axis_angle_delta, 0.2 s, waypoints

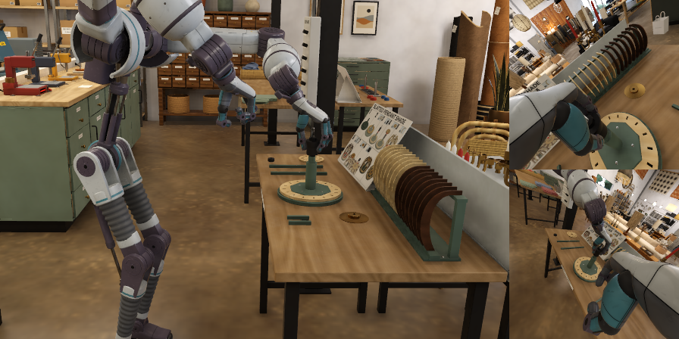R 522 -363 1123, -8 10 -99, 61 79 3, 23, tips 24 28 133, 25 88 135, 9 54 92. L 724 -58 1005, 0 0 -100, -100 1 0, 31, tips 22 -30 154, 34 -81 155, 9 -81 154. Base. Camera 880 -1812 1437, -19 94 -29, 98 21 2

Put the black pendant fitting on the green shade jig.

right position: 0.0 0.0 0.0; rotation: 0.81 -0.58 -0.06 0.8; gripper: 2.3; thumb: 0.0 0.0 0.0; index: 0.0 0.0 0.0; middle: -0.1 0.0 0.0
left position: 0.1 0.0 -0.6; rotation: 0.04 0.40 0.91 0.6; gripper: 1.7; thumb: 0.2 -1.9 -0.4; index: -0.2 1.1 -0.3; middle: 0.0 0.8 -0.3
base: 0.0 -0.1 0.0
